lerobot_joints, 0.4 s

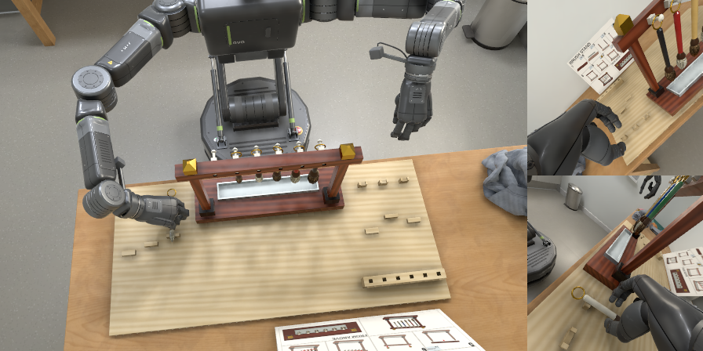R joints 112 40 -101 51 135 -83 -81, 631 -277 51, -1 0 -100, 1 100 0, 28, tips 15 26 124, 24 68 125, 6 69 125, -10 40 66, -21 39 60. L joints 131 70 -88 106 90 -82 28, 520 328 206, -1 1 -100, -98 18 1, 24, tips 15 -27 125, 24 -66 126, 6 -66 125, -10 -40 66, -21 -39 59. Torso joints 132. Base. Camera 1009 -52 1090, -41 3 -91, 11 99 -2
{"right_j1.pos": 112.1, "right_j2.pos": 39.8, "right_j3.pos": -100.9, "right_j4.pos": 50.9, "right_j5.pos": 134.9, "right_j6.pos": -82.9, "right_j7.pos": -81.2, "right_grip.pos": 29, "right_thumb_x.pos": 14.8, "right_thumb_y.pos": 26.1, "right_thumb_z.pos": 124.2, "right_index_x.pos": 23.5, "right_index_y.pos": 68.4, "right_index_z.pos": 125.2, "right_middle_x.pos": 6.0, "right_middle_y.pos": 68.8, "right_middle_z.pos": 124.9, "right_ring_x.pos": -9.8, "right_ring_y.pos": 40.3, "right_ring_z.pos": 65.9, "right_little_x.pos": -21.4, "right_little_y.pos": 39.1, "right_little_z.pos": 59.6, "left_j1.pos": 131.2, "left_j2.pos": 69.6, "left_j3.pos": -87.5, "left_j4.pos": 106.2, "left_j5.pos": 89.8, "left_j6.pos": -81.7, "left_j7.pos": 27.6, "left_grip.pos": 25, "left_thumb_x.pos": 15.0, "left_thumb_y.pos": -27.5, "left_thumb_z.pos": 124.6, "left_index_x.pos": 23.8, "left_index_y.pos": -66.4, "left_index_z.pos": 125.7, "left_middle_x.pos": 6.3, "left_middle_y.pos": -66.2, "left_middle_z.pos": 125.5, "left_ring_x.pos": -9.8, "left_ring_y.pos": -40.2, "left_ring_z.pos": 65.9, "left_little_x.pos": -21.3, "left_little_y.pos": -39.1, "left_little_z.pos": 59.5, "t1.pos": 132.4, "forward.pos": 0.0, "left.pos": 0.0, "turn_left.pos": 0.0}

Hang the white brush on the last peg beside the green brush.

{"right_j1.pos": 110.6, "right_j2.pos": 40.0, "right_j3.pos": -100.5, "right_j4.pos": 51.2, "right_j5.pos": 134.4, "right_j6.pos": -81.7, "right_j7.pos": -81.9, "right_grip.pos": 25, "right_thumb_x.pos": 15.2, "right_thumb_y.pos": 27.8, "right_thumb_z.pos": 123.7, "right_index_x.pos": 23.5, "right_index_y.pos": 67.4, "right_index_z.pos": 125.7, "right_middle_x.pos": 6.0, "right_middle_y.pos": 66.7, "right_middle_z.pos": 125.1, "right_ring_x.pos": -10.0, "right_ring_y.pos": 40.3, "right_ring_z.pos": 66.0, "right_little_x.pos": -21.0, "right_little_y.pos": 38.3, "right_little_z.pos": 59.7, "left_j1.pos": 131.3, "left_j2.pos": 69.7, "left_j3.pos": -87.5, "left_j4.pos": 106.2, "left_j5.pos": 89.8, "left_j6.pos": -81.7, "left_j7.pos": 27.6, "left_grip.pos": 25, "left_thumb_x.pos": 15.1, "left_thumb_y.pos": -27.3, "left_thumb_z.pos": 124.7, "left_index_x.pos": 23.9, "left_index_y.pos": -66.3, "left_index_z.pos": 125.8, "left_middle_x.pos": 6.2, "left_middle_y.pos": -66.0, "left_middle_z.pos": 125.8, "left_ring_x.pos": -9.8, "left_ring_y.pos": -40.2, "left_ring_z.pos": 65.9, "left_little_x.pos": -20.7, "left_little_y.pos": -38.7, "left_little_z.pos": 59.5, "t1.pos": 132.4, "forward.pos": 0.2, "left.pos": 0.2, "turn_left.pos": 0.0}
